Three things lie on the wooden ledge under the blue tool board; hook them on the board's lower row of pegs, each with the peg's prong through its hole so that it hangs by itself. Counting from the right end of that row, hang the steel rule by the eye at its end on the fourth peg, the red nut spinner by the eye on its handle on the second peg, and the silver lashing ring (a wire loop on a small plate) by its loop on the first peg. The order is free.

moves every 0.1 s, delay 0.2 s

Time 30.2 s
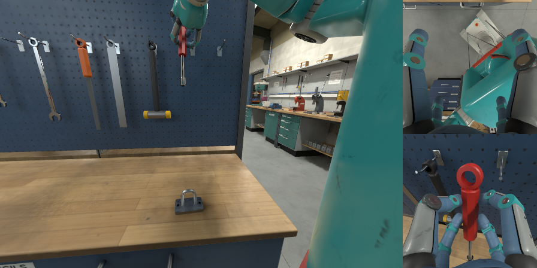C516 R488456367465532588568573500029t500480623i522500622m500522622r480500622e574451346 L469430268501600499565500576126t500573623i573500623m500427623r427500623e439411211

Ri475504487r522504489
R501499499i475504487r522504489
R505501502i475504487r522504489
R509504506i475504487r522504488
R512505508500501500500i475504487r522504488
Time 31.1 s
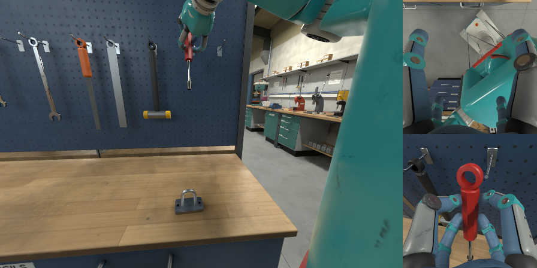C516 R492458371465532588568573500029t500480623i522500622m500522622r480500622e580452344 L469430268501600499565500576126t500573623i573500623m500427623r427500623e439411211

R504505512i475504487r522504488
R502505513502501500500i475504487r522504489
R501505513504501500500i475504487r522504489
R500505513506500500500i475504487r522504489
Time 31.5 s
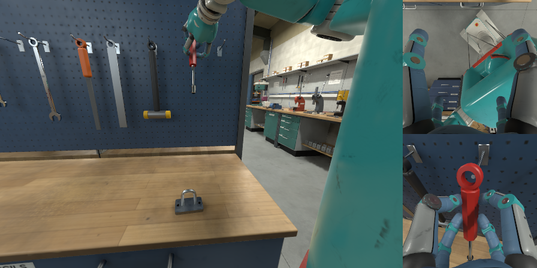C516 R495461376466533588568573499029t500480623i522500622m500522622r480500622e585452342 L469430268501600499565500576126t500573623i573500623m500427623r427500623e439411211

R499504514507500500500i475504487r522504488
R499503514509500500500i475504487r522505488
R499502513510500501500i475504487r522505488
R500501512509500501500i475504487r522505489
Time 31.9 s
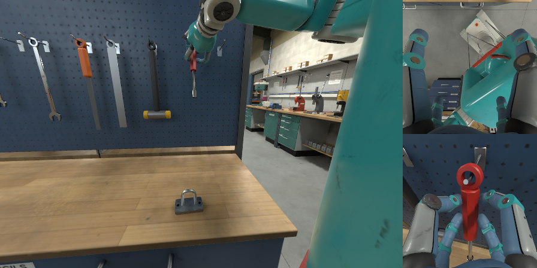C516 R495464382466525591568573506029t500480623i522500622m500522622r480500622e585454342 L469430268501600499565500576126t500573623i573500623m500427623r427500623e439411211

R500501510508500501500i475504487r522505489
R500500506505500500500i475505486r522505488
Ri475505486r522505488
Ri475505486r522505488
